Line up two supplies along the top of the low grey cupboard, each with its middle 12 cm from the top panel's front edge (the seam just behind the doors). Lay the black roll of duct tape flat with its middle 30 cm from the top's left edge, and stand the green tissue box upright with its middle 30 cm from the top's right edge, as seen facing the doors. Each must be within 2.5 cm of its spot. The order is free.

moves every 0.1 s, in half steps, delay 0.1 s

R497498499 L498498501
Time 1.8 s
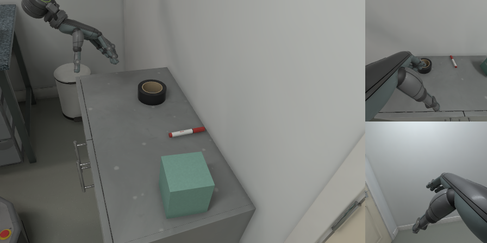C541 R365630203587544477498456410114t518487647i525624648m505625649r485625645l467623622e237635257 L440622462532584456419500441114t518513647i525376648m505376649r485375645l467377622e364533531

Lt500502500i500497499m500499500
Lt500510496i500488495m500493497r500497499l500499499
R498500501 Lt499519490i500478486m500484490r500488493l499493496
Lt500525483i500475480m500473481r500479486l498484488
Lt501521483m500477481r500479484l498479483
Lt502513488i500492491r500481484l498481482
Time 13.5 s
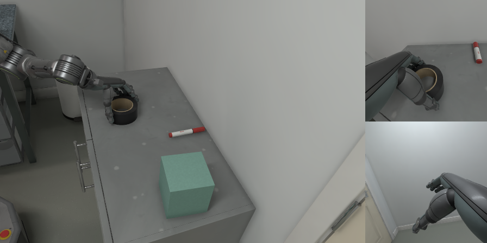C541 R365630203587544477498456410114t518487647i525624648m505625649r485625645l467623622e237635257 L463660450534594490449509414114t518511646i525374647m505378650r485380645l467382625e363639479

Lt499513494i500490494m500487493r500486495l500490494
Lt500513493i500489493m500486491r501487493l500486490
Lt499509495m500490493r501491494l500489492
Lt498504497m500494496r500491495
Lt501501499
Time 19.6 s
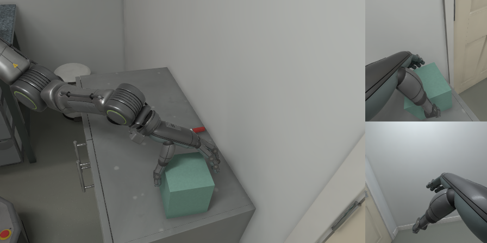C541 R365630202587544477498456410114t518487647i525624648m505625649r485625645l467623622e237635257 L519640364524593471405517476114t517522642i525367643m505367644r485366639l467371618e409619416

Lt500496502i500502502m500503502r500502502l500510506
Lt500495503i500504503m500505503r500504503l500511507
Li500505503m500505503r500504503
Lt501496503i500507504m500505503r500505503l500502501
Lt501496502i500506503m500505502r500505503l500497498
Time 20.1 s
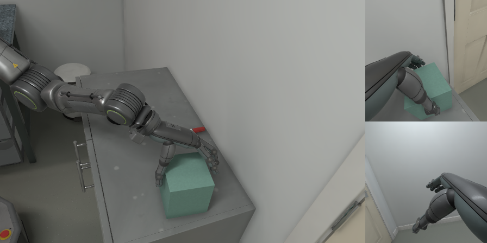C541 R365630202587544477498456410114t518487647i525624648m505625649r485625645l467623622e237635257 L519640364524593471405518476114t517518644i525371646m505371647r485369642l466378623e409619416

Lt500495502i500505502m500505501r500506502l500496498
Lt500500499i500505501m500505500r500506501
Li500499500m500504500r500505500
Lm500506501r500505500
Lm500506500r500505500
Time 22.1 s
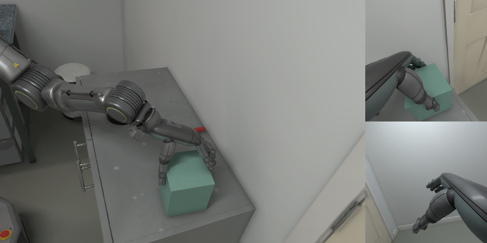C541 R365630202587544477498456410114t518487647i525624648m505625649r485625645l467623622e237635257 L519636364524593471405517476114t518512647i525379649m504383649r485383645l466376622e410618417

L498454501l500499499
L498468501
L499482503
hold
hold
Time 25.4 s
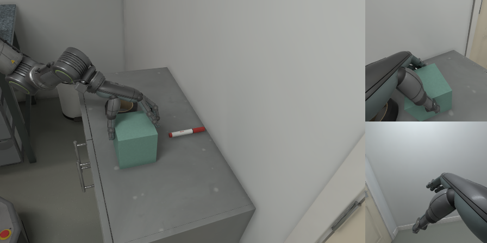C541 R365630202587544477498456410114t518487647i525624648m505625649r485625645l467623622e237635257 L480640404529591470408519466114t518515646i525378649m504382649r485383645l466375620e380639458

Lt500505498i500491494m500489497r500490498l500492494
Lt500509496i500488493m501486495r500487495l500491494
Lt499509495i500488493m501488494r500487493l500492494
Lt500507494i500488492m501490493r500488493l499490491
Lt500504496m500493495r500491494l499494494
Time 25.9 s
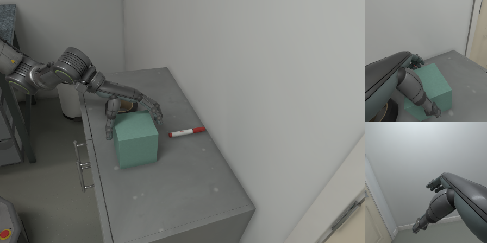C541 R365630202587544477498456410114t518487647i525624648m505625649r485625645l467623622e237635257 L480640404529591470408519466114t518524642i525365642m505367645r485369641l466363612e381639458

Lt498502497i500496497l499495495
Lt500501499i500500501
L499490503i500502502
L499476503i500503502l500501501
L498450501l501502502
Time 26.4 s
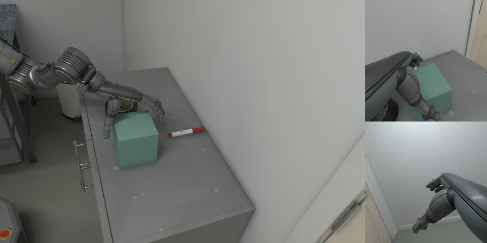C541 R365630202587544477498456410114t518487647i525624648m505625649r485625645l467623622e237635257 L480640404529591470408519466114t518528638i525358637m505361640r485360635l465357606e381639458

L496426501499500498500l501502502
L490410502499500496500l501503503
L478406505498500494500
L462416507498500494500l500503503
L446428511500502494500l500502502
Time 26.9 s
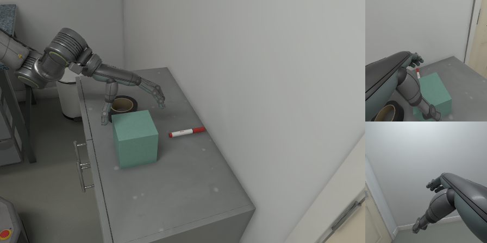C541 R365630202587544477498456410114t518487647i525624648m505625649r485625645l467623622e237635257 L479624404531590470408520466114t518528638i525360638m505361640r485360635l466361610e388633461

L430442513499502492500
L414454517499500492500
L414466517497500493500
L428478514
L452488511499500498500
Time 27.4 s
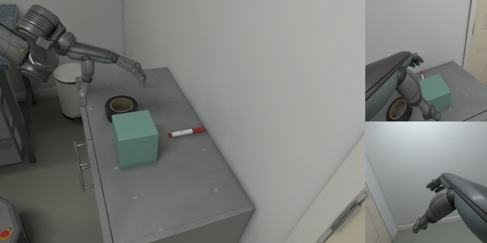C541 R365630202587544477498456410114t518487647i525624648m505625649r485625645l467623622e237635257 L464611407537587468410526466114t518528638i525360638m505361640r485360635l466362612e387631468

hold
hold
L498498501
L498498501
hold
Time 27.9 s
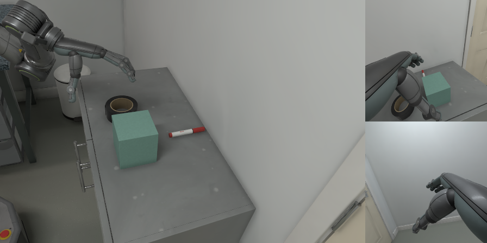C541 R365630202587544477498456410114t518487647i525624648m505625649r485625645l467623622e237635257 L458610408538587468410527466114t518528638i525360638m505361640r485360635l466362612e385632469

hold
hold
hold
hold
hold
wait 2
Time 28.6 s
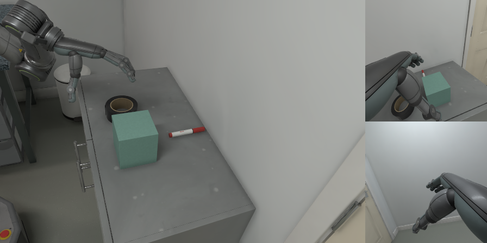C541 R365630202587544477498456410114t518487647i525624648m505625649r485625645l467623622e237635257 L458610408538587468410526466114t518528638i525360638m505361640r485360635l466362612e385632469

hold
hold
hold
hold
hold
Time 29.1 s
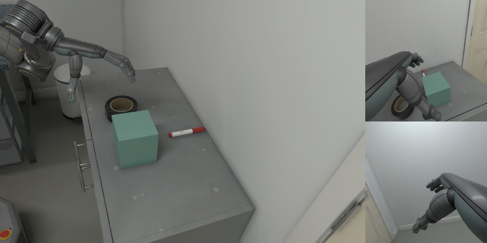C541 R365630202587544477498456410114t518487647i525624648m505625649r485625645l467623622e237635257 L458610408538587468410526466114t518528638i525360638m505361640r485360635l466362612e385632469

hold
hold
hold
hold
hold
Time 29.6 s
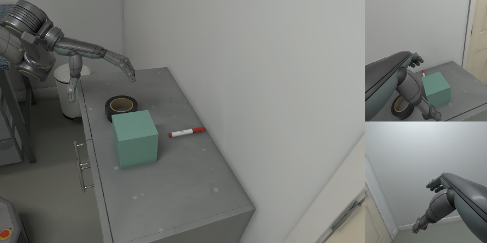C541 R365630202587544477498456410114t518487647i525624648m505625649r485625645l467623622e237635257 L458610408538587468410526466114t518528638i525360638m505361640r485360635l466362612e385632469

done
